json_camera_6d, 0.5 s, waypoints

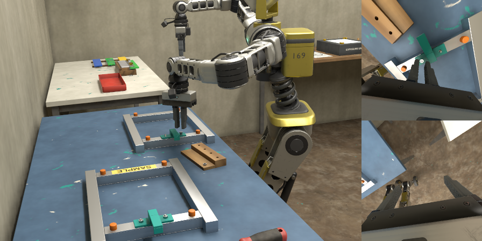R 7 -338 2045, 5 95 31, 9 -31 95, 110. L -1 15 1464, 5 95 30, -89 -10 45, 15. Base. Camera 533, -5 -95 -31
{"right": {"position": [0.007, -0.338, 2.045], "rotation": [-0.995, 0.018, 0.097, 0.086, -0.310, 0.947], "gripper": 0.110}, "left": {"position": [-0.001, 0.015, 1.464], "rotation": [-0.458, 0.289, -0.840, -0.888, -0.099, 0.450], "gripper": 0.015}, "base": [0.000, 0.000, 0.000]}

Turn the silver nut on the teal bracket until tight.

{"right": {"position": [0.007, -0.339, 2.045], "rotation": [-0.995, 0.018, 0.097, 0.087, -0.310, 0.947], "gripper": 0.110}, "left": {"position": [-0.001, 0.015, 1.465], "rotation": [0.604, 0.218, -0.766, -0.796, 0.220, -0.565], "gripper": 0.015}, "base": [0.000, 0.000, 0.000]}
